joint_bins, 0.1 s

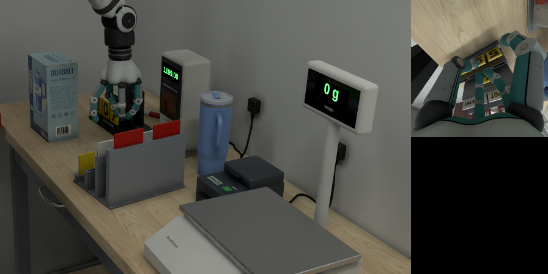R joints -7 32 109 -6 39 89, 568 52 150, 2 -6 -100, 22 -97 6, 16, tips 0 -16 147, 67 -22 147, 9 13 147, -9 13 147, -67 -22 147. Torso joints 846. Camera -186 -1474 791, 52 77 -38, 84 -53 6

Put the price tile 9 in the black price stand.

131 129 130 126 127 131 25 128 128 128 128 128 128 128 128 128 128 128 128 128 128 128 128
